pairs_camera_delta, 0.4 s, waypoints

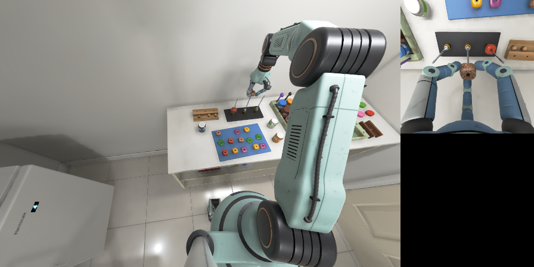R 295 -229 750, 0 49 87, -93 -33 18, 29, tips 0 -21 147, 21 12 147, -20 12 146. Base. Camera 731, 0 -49 -87

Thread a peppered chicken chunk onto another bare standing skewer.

position x=+0 y=+17 z=+30 grip=-15 thumb thumb_x=+0 thumb_y=+4 thumb_z=-1 index index_x=-6 index_y=-4 index_z=-3 middle middle_x=+4 middle_y=-2 middle_z=-1
